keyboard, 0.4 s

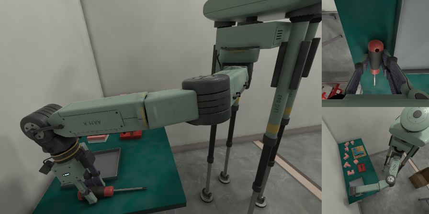R -230 391 297, 17 98 2, -10 0 99, 32. Base. Camera 414, -3 41 91, 100 7 0

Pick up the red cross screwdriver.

> d3 r73 s1 k1 e4 j11 x8
